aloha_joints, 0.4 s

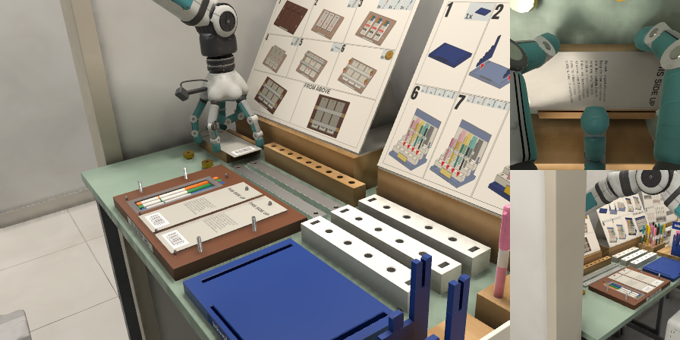R joints -12 44 81 0 55 -24, 674 129 33, 0 0 -100, 81 59 0, 99, tips 0 -64 147, 66 -21 148, 51 72 147, 12 -17 93, -84 -26 146. Torso joints 571. Base. Camera 205 -822 392, 45 81 -39, 85 -52 -9
[-0.206, 0.763, 1.419, -0.002, 0.957, -0.423, 0.63, 0.000, -0.064, 0.147, 0.066, -0.021, 0.148, 0.051, 0.072, 0.147, 0.012, -0.017, 0.093, -0.084, -0.026, 0.146, 0.571, 0.000, 0.000, 0.000]

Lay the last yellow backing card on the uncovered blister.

[-0.204, 0.762, 1.424, 0.002, 0.949, -0.426, 0.53, 0.000, -0.053, 0.147, 0.062, -0.020, 0.148, 0.054, 0.069, 0.147, 0.012, -0.017, 0.094, -0.081, -0.029, 0.147, 0.571, 0.000, 0.000, 0.000]
